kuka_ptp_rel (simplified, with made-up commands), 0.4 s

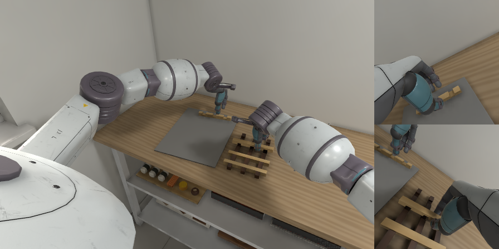R joints 112 35 -85 89 -129 69 -118, 898 -105 46, 1 1 -100, 100 -3 1, 2, tips 22 43 153, 24 74 154, 9 56 79. L joints 129 15 -118 47 87 -48 45, 1067 123 70, 0 2 -100, -100 -9 0, 28, tips 21 -34 153, 34 -82 155, 9 -82 155. Torso joints 389. Base. Camera 129 -189 710, 71 37 -60, 43 -90 -6

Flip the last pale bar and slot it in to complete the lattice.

R: PTP_REL {A1 -0.48, A2 -0.44, A3 -0.10, A4 -0.86, A5 0.60, A6 -0.18, A7 -0.40}
R: GRIP(0.0)
L: PTP_REL {A1 0.05, A2 0.03, A3 -0.02, A4 0.11, A5 -0.04, A6 -0.01, A7 0.09}
L: GRIP(28.1)
